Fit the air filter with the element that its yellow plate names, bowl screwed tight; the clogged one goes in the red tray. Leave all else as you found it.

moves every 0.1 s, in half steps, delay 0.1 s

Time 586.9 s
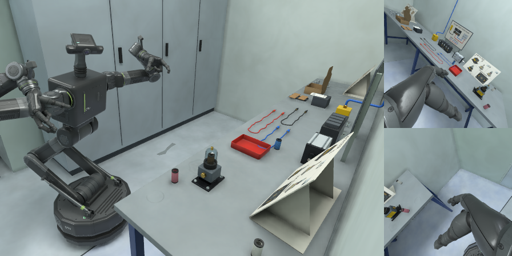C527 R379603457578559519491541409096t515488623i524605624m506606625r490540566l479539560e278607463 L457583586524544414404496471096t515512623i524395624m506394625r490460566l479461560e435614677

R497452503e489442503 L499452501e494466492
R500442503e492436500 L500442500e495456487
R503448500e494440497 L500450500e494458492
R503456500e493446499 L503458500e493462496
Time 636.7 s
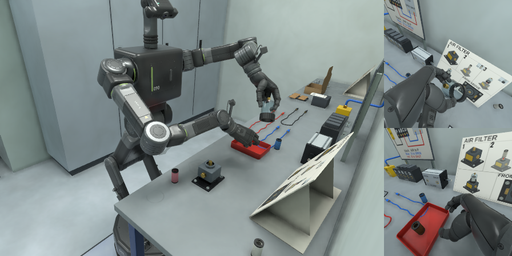C527 R573639488537574557584499446050t515514624i523579625m506579625r490540566l479539560e468608428 L577583462490574434404475485040t515481624i524423626m506427625r490457556l478458551e574544567

R468498389502526499500
R468498389502526499500
R468498389501526497500
R469498390501524497500
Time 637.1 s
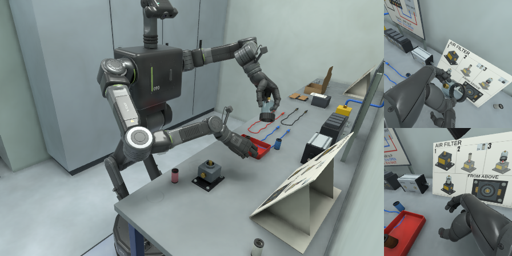C527 R568639465548573549573499431050t515514624i523579625m506579625r490540566l479539560e455608420 L577583462490574434404475485040t515481624i524423626m506427625r490457556l478458551e574544567

R468498389502526499500 Lt503467489i498520495m499511497
R469498390502526499500
R471498389501526497500
R471498389501524497500
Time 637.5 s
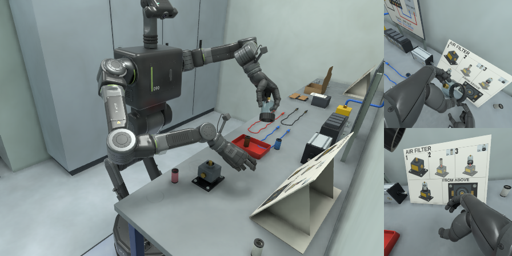C527 R562639442557571540559499419050t515514624i523579625m506579625r490540566l479539560e444607415 L577583462490574434404475485040t515480624i524423626m505427625r490457556l478458551e574544567

R469498390502524499500
R468498389502526499500 Lt504466489i498522495m501512497
R469500390501526497500
R471498389501526497500
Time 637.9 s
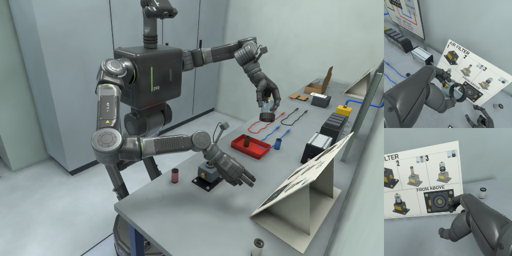C527 R556639418564570530544499410050t515514624i523579625m506579625r490540566l479539560e435605411 L577583462490574434404475485040t515480624i524423626m506427625r490457556l478458551e574544567

R472498391501526497500 Lt504467489i497521495
R471496389501526497500
R471498392500526500500 Lt504468490i497520495
R472496394502526499500
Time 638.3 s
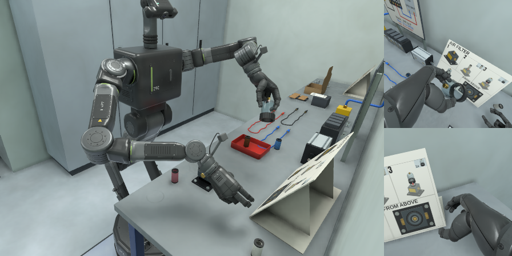C527 R550639395570569519527499404050t515514624i523579625m506579625r490540566l479539560e431603410 L577583462490574434404475485040t515480624i525423626m506427625r490457556l478458551e574544567

R471498396501526497500
R473498400501524497500
R480500412500520500500
R486504430500518500500
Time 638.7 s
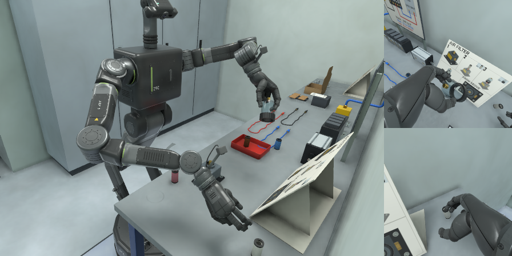C527 R545639373573568507510500400050t515514624i523579625m506579625r490540566l479539560e430602409 L577583462491574434404475485040t515480624i525423625m506427625r490457556l478458551e574544567

R496518455499512498500
R506528477499506498500
R507520493
R503506501500502500500
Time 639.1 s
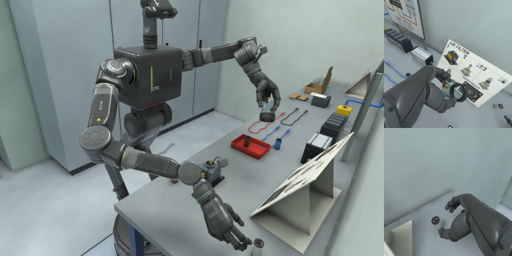C527 R545643364574568502503500400050t515514624i523579625m506579625r490540566l479539560e433604410 L577583462491574434404475485040t515480624i525423625m506427625r490457556l478458551e574544567

hold
hold
R499496503
Lt505469490
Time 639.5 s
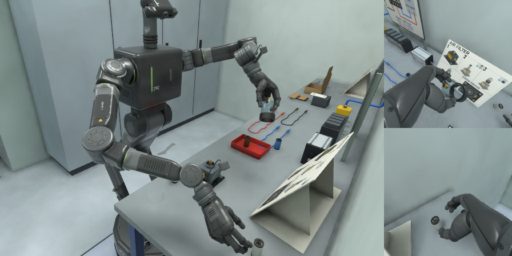C527 R545644364574568502502500400050t515514624i523579625m506579625r490540566l479539560e433604410 L577583462491574434404475485040t515480624i525423625m506427625r490457556l478458551e574544567

hold
R501496502
hold
hold
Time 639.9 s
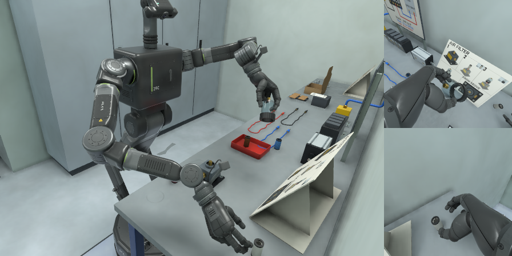C527 R545644364574568502502500400050t515514624i523579625m506579625r490540566l479539560e434604410 L577583462491574434404475485040t516480624i525423625m506427625r490457556l478458551e574544567

hold
R519516504
R540536502
R548542504
R540534502
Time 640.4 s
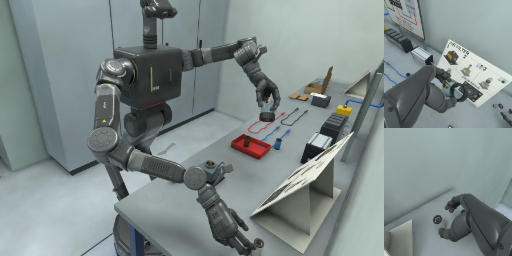C527 R551649364574568502503500400050t515514624i523579625m506579625r490540566l479539560e442606413 L577583462491574434404475485040t516480624i525423625m506427625r490457556l478458551e574544567

R529526504
R518518502
R508508502
hold
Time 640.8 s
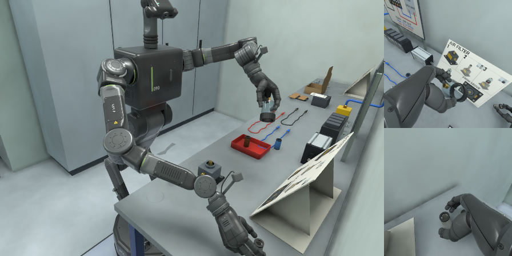C527 R557654364573568502502500400050t515514624i523579625m506579625r490540566l479539560e448607416 L577583462490574434404475485040t516480624i525423625m506427625r490457556l478458551e574544567

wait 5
R498498501
hold
hold
hold
Rt500506500i500494500m500495500
Rt500511500i500489500m500489500
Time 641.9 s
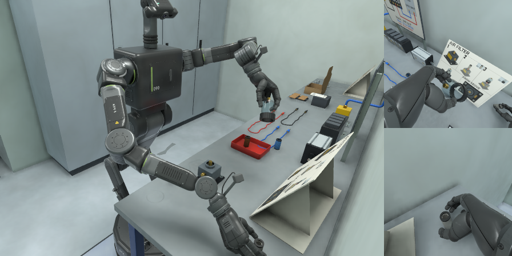C527 R557654364574568502502500400048t515515624i523578625m506579625r490540566l479539560e448607416 L577583462490574434404475485040t516480624i525423625m506427625r490457556l478458551e574544567

Rt500512500i500488500m500488500
Rt500511500i500488500m500488500
Rt500509500i500495500m500495500
Rt500498500i500496500
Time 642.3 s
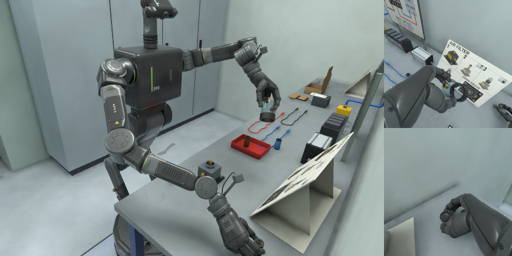C527 R557654364574568502502500400025t515526625i524565626m506566626r490540566l479539560e448607416 L577583462490574434404475485040t516480624i525423625m506427625r490457556l478458551e574544567

Rt501511497i499495498m500495498r500500499l500500499
Rt502524491i498488496m500489495r500500497l500500497
Rt503535486i498484494m500485493l501500497
Rr500500497
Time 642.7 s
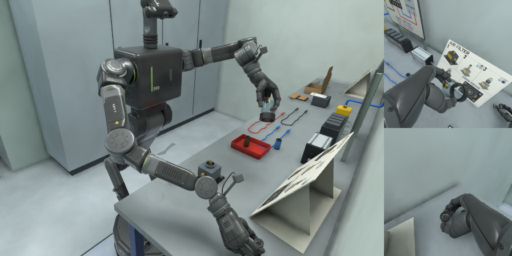C527 R557654364574568502502500400021t516528624i523564625m506565625r490540563l479539557e448607416 L577583462490574434404475485040t516480624i525423625m506427625r490457556l478458551e574544567

R498486501i498483494m499484494r500500497l501501497 Lt502468490i497521495
R498470501
R498444504r500500497
R496420508500498500500t503529489i497484495m499485494r500500497l500500498
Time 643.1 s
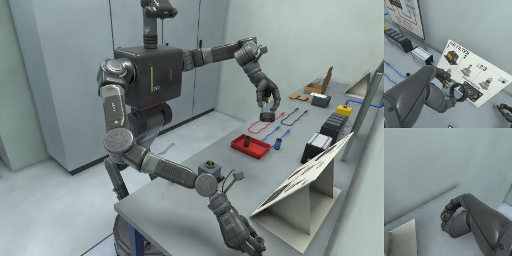C527 R557649364574568502502500400021t516529624i524564625m506565625r491540560l479540554e447605414 L577583462490574434404475485040t515480624i524423625m506427625r490457556l478458551e574544567

R489414527498490501500t502527490i497485495m500486494l500500498
R478424556498480501500t502526491i498486496m500487495r499501497l500500498
R468444584499472503500t502524492i498487496m500488495l500501498
R462462601499468503500t502523492
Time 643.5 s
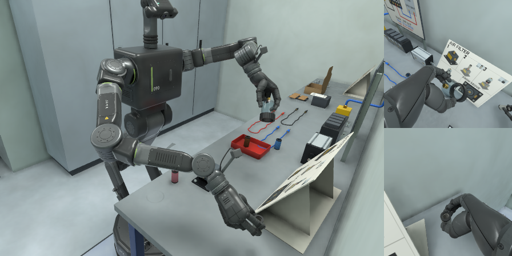C527 R553634374572568509514499401021t516528624i524564626m506565625r490541557l479540552e436600409 L577583462490574434404475485040t515480624i524423625m506427625r490457556l478458551e574544567

R461476606499466503500t502522492i498488496m500489495r500501499l500501499 Lt504469490i497520495m500511496
R460480609499464503500t502521493i498489496r500502499l500501499
R462478608499462503500m500490496
R462478608499462503500t502522493 Lt504467490i497521495m500512497
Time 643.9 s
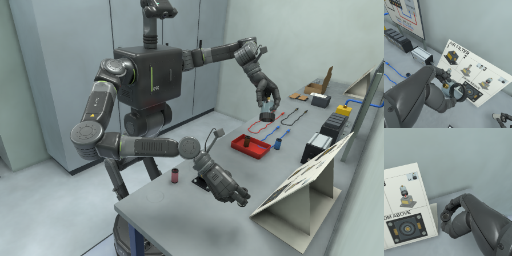C527 R545629396567570525537498407021t516528624i524563625m507565625r490543556l478541551e424597407 L577583462490574434404475485040t515480624i524423625m506427625r490457556l478458551e574544567

R462478608499464503500t502524492i498488496m499489495
R462478608499464503500t502525491m499488495 Lt504466489i497522495m500513496
R462478608499464506500t502526491i498487496e473472492
R462478608499462506500e478474493
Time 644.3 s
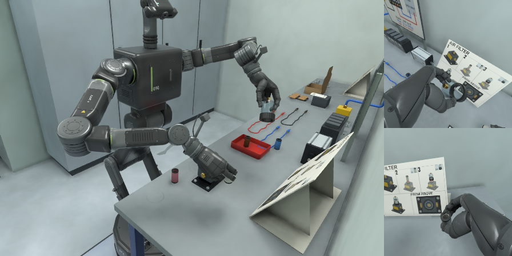C527 R537625419557572540559499419021t516528624i524563625m506565625r490543556l478542551e417593405 L577583462490574434404475485040t515480624i523423625m506427625r490457556l478458551e574544567

R464480604499464503500t502527491e484478494
R467484597501468502500
R472494587501476502500
R474508573498484501500t502525491
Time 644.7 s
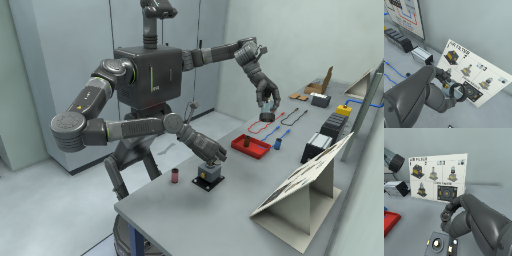C527 R530622439546573551575500434021t516528624i524564625m506565625r490543556l478542551e414590405 L577583462490574434404475485040t515480624i523423625m506427625r490457556l478458551e574544567

R479520555
R485520539500496500500t502524492i498488496
R491514526
hold
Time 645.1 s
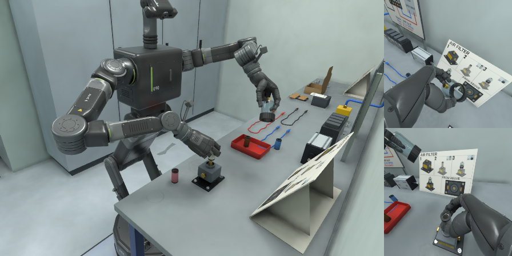C527 R527626447543574552577499436021t516528624i523564625m506565625r490543556l478542551e414593406 L577583462490574434404475485040t515480624i523423625m506427625r490457556l478458551e574544567

hold
Rt501523492m500489496
hold
hold
